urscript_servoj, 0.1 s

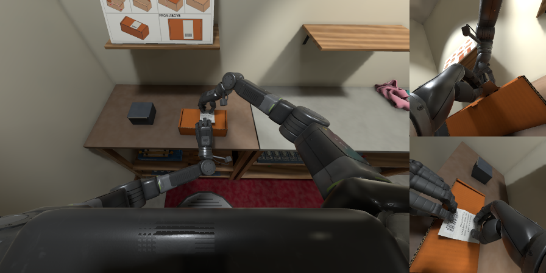R joints 64 15 -70 58 87 -58 -45, 561 -12 852, 0 0 -100, 25 97 0, 18, tips 15 30 124, 21 63 125, 4 63 125, -12 64 122, -28 66 110. L joints 20 9 -71 80 90 73 -71, 478 -12 860, 94 4 -34, -34 -1 -94, 0, tips 16 -44 123, 21 -55 125, 4 -57 125, -13 -51 122, -28 -52 109. Torso joints 335. Base. Head 0 58. Camera 68 0 1411, 52 0 -86, 0 -100 0
servoj([1.1179, 0.2681, -1.2175, 1.0117, 1.5170, -1.0136, -0.7844]) # right
rq_move(206) # right
set_thumb([0.015, 0.030, 0.124]) # right
set_index([0.021, 0.063, 0.125]) # right
set_middle([0.004, 0.063, 0.125]) # right
set_ring([-0.012, 0.064, 0.122]) # right
set_little([-0.028, 0.066, 0.110]) # right
servoj([0.3575, 0.1642, -1.2474, 1.3876, 1.5649, 1.2721, -1.2427]) # left
rq_move(255) # left
set_thumb([0.016, -0.044, 0.123]) # left
set_index([0.021, -0.055, 0.125]) # left
set_middle([0.004, -0.057, 0.125]) # left
set_ring([-0.013, -0.051, 0.122]) # left
set_little([-0.028, -0.052, 0.109]) # left
set_torso([0.335])
set_base([0.000, 0.000, 0.0000])
set_head([0.0004, 1.0133])

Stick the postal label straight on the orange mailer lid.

servoj([1.1055, 0.2603, -1.2152, 0.9935, 1.5154, -1.0017, -0.8030]) # right
set_index([0.021, 0.064, 0.126]) # right
set_middle([0.004, 0.064, 0.126]) # right
set_ring([-0.013, 0.064, 0.122]) # right
servoj([0.3581, 0.1642, -1.2465, 1.3875, 1.5663, 1.2705, -1.2430]) # left
rq_move(254) # left
set_thumb([0.017, -0.051, 0.120]) # left
set_index([0.021, -0.050, 0.123]) # left
set_middle([0.004, -0.055, 0.124]) # left
set_little([-0.028, -0.053, 0.109]) # left
set_base([0.000, 0.000, 0.0002])
